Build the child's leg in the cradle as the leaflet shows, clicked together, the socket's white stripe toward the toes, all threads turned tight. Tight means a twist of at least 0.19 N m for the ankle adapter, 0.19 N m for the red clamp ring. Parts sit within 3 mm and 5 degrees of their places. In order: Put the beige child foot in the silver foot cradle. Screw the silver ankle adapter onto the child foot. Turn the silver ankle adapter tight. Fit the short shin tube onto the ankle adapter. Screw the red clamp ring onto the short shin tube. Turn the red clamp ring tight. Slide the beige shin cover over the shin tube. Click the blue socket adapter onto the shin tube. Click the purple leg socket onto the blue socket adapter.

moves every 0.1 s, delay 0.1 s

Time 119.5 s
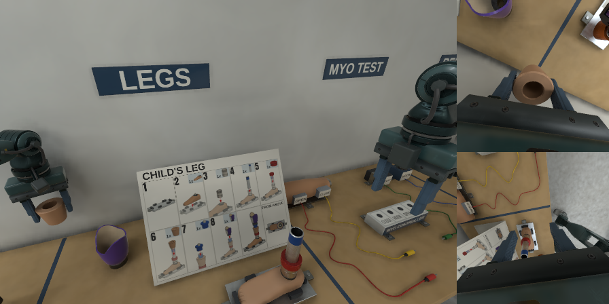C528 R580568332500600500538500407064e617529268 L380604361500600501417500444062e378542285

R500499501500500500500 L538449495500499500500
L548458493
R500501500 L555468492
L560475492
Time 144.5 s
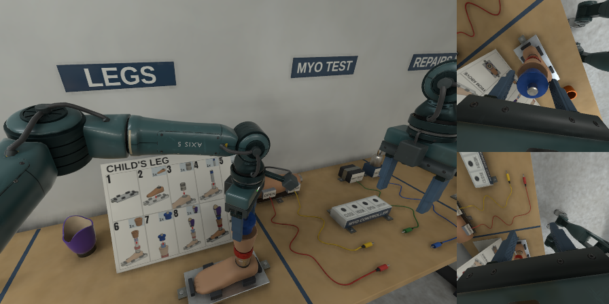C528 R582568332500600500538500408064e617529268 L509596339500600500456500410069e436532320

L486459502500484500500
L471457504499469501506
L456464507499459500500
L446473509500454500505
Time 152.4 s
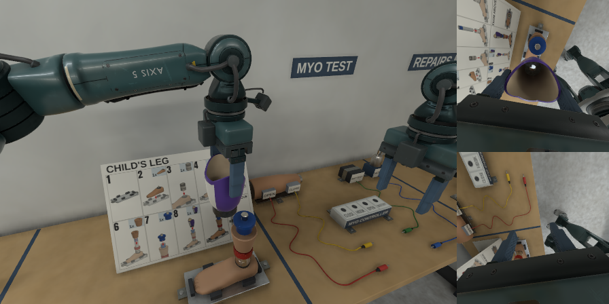C528 R582568332500600500538500408064e617529268 L498563335500600500536500407083e426517314

hold
hold
hold
L508501503
L516503506
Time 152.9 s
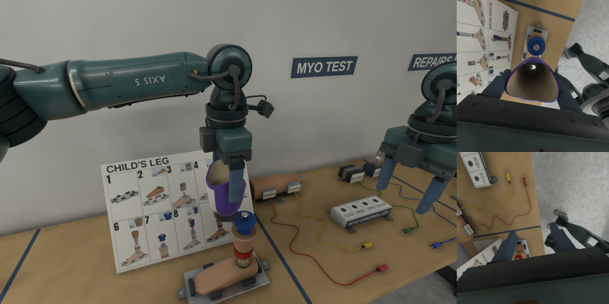C528 R582568332500600500538500408064e617529268 L498564335500600500534500406083e426519314

L520504508
L519503508
L515503506501500500500
L510504504
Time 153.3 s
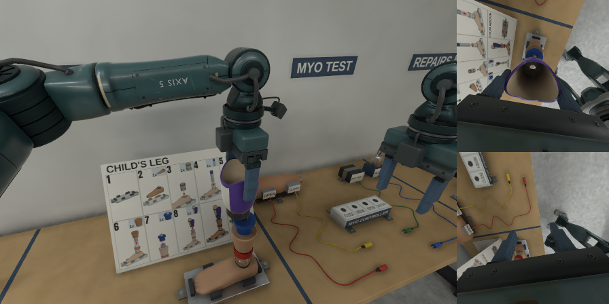C528 R582568332500600500538500408064e617529268 L506566338500600500534500406083e435519316

L505505502
L502506500
L500507500
L500507500
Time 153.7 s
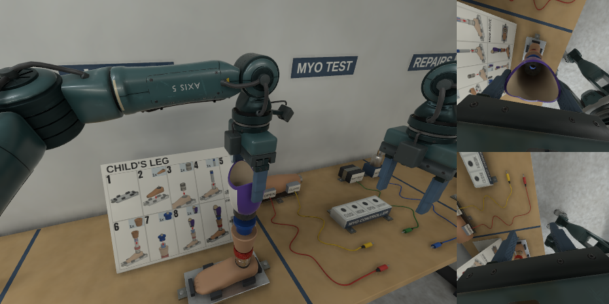C528 R582568332500600500538500408064e617529268 L509568339500600500534500406083e438520317

L500507500
L499507500
L499505500
L500503500
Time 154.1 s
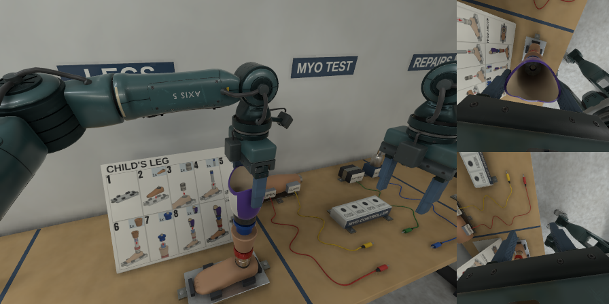C528 R582568332500600500538500408064e617529268 L509571339500600500534500406083e437522317

hold
hold
L500501500
L500503500
L500506500
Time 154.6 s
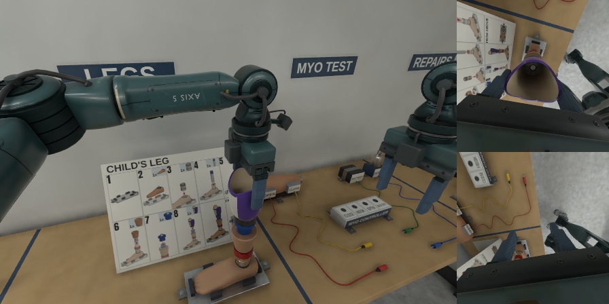C528 R582568332500600500538500408064e617529268 L509572339500600500534500406083e437522317

L499509500
L499512500
L499515501
L500517501
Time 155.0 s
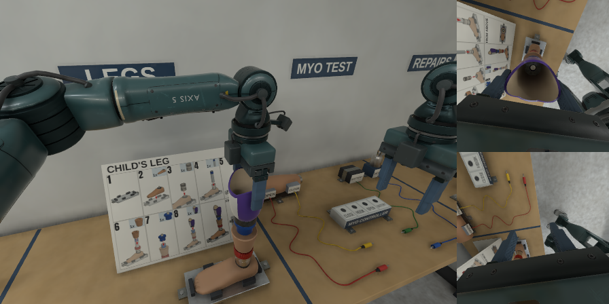C528 R582568332500600500538500408064e617529268 L509572340501600501534501406083e437523318

L499518501
L499518501
L499519501
hold
hold
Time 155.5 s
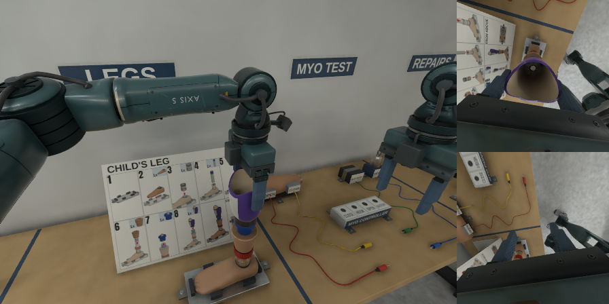C528 R582568332500600500538500408064e617529268 L509573340501600501534501406083e437523318

L499504501499500501500
L499506501
L500505501499500501500
L499504499500500501518
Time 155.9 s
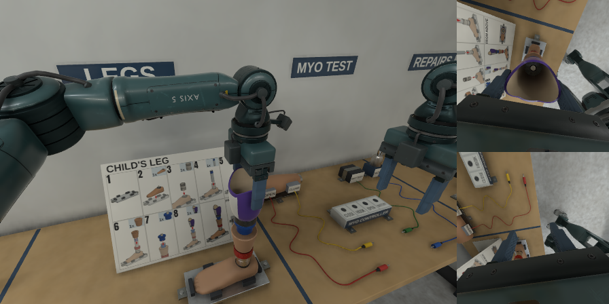C528 R582568332500600500538500408064e617529268 L509572339501600500534500406083e437523317

hold
hold
L500499501
L500496500
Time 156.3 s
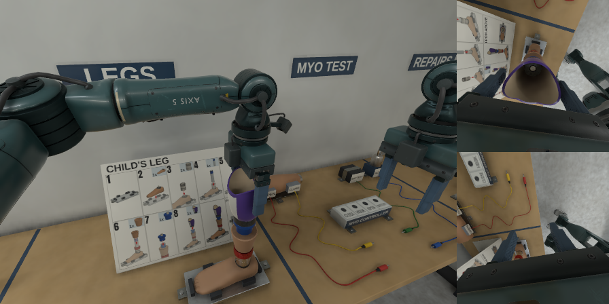C528 R582568332500600500538500408064e617529268 L509573339500600500534500406101e437523317

L500484500
L503470501
L514460504499500500500
L527458509499500501500
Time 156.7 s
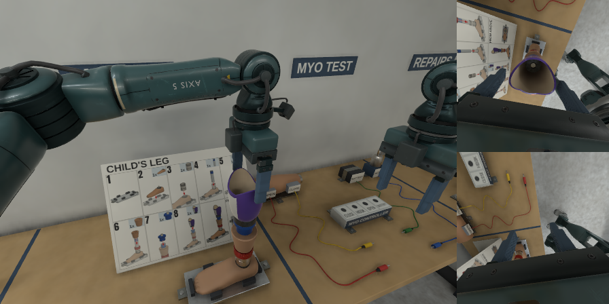C528 R582568332500600500538500408064e617529268 L510564340500600500534500406101e438520317

L537468513
L542478515
L537484514
L529489511
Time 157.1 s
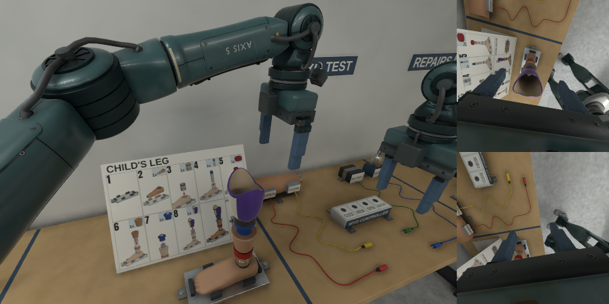C528 R582568332500600500538500408064e617529268 L526551345499600498534499406101e459515313

L517495506501500501500
L506499503
hold
hold
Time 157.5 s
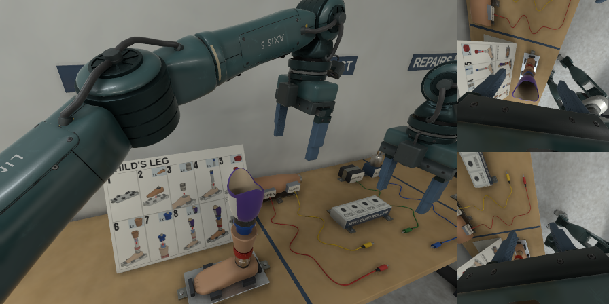C528 R582568332500600500538500408064e617529268 L532549348498600499534500406101e473515308

hold
hold
hold
L500500500
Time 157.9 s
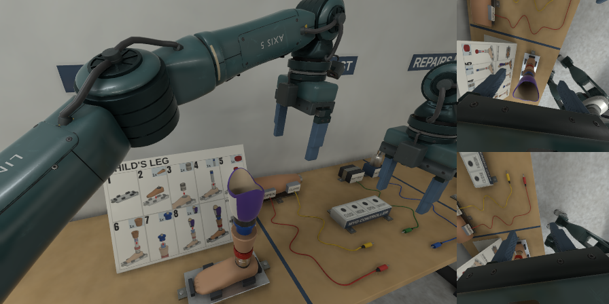C528 R582568332500600500538500408064e617529268 L532549348498600499534500406101e473515308

hold
hold
hold
hold
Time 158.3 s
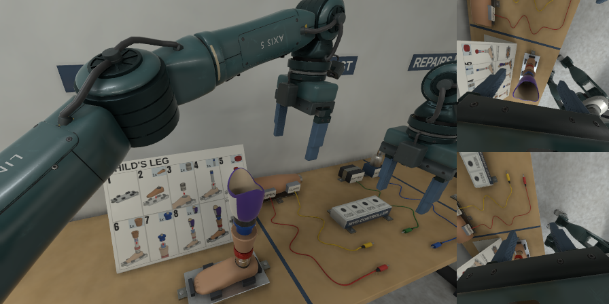C528 R582568332500600500538500408064e617529268 L532549348498600499534500406101e473515308

done
